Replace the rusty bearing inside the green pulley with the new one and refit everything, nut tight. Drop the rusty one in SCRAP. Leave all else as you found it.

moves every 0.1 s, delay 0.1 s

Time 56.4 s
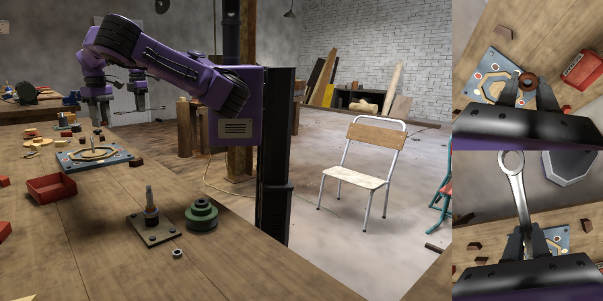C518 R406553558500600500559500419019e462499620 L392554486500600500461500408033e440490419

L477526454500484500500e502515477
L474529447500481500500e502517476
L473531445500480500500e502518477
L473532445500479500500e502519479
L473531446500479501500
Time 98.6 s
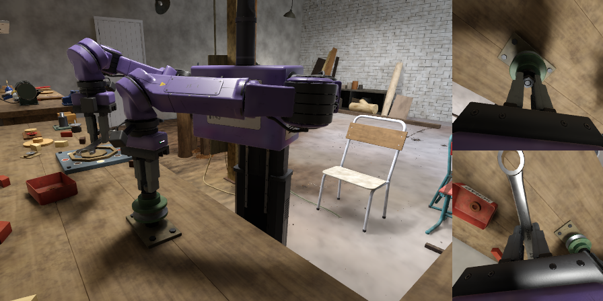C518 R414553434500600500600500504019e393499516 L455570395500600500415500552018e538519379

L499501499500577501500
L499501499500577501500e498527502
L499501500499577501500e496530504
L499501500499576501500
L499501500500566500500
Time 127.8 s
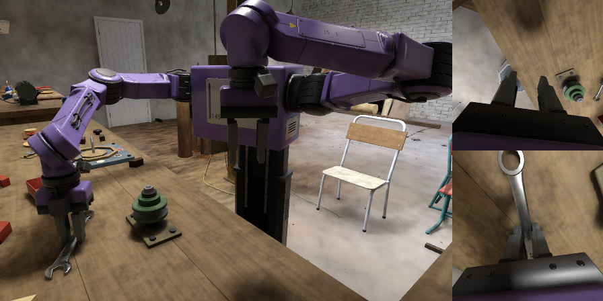C518 R415595382500600500599500517019e410518463 L509544370500600500400500498040e591506381

hold
hold
R500492500
R500478501e498491502
R502461506e493481511
R505449516e489471517
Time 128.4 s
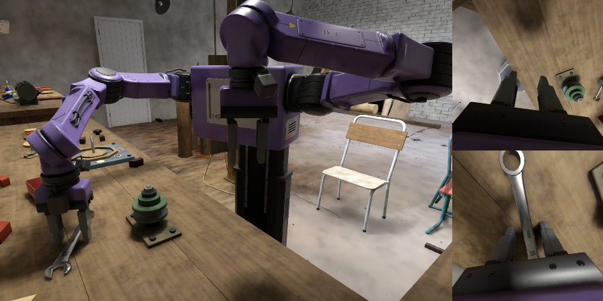C518 R415593382500600500599500517046e409517463 L509545370500600500400500498040e591506381

R508441525e486464526
R511438532e486463530
R512439535e487465533
R513440537e489466534
R512446535e492470532
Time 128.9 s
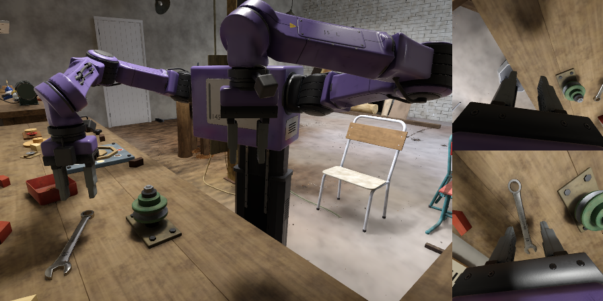C518 R419570391500600499599500517046e404503474 L509544370500600500400500498040e591506381

R511454531e495475527
R508468523
R504482513
hold
R500499501501500500500
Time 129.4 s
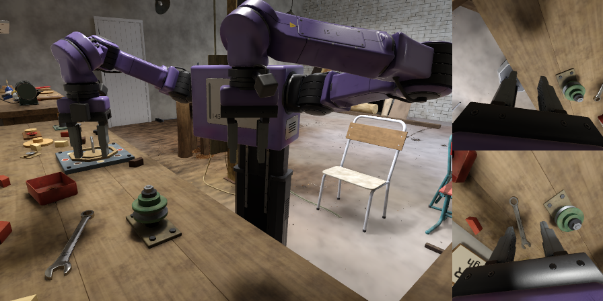C518 R423552403500600499599500517046e402494484 L509544370500600500400500498040e591506381

R500500500
hold
hold
hold
hold
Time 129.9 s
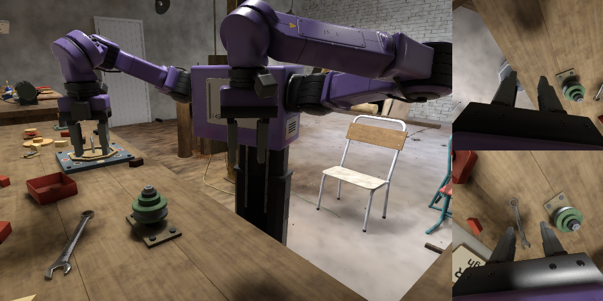C518 R423552403500600500599500517046e402493484 L509544370500600500400500498040e591506381

hold
hold
hold
hold
hold
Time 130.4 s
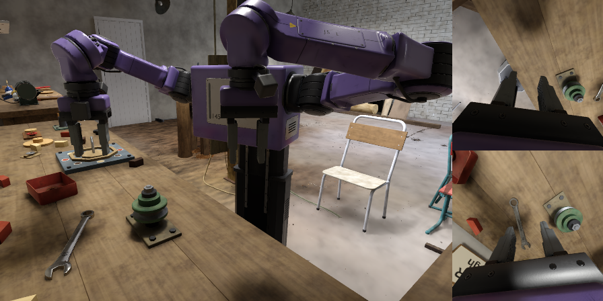C518 R423552403500600500599500517046e402493484 L509544370500600500400500498040e591506381

done
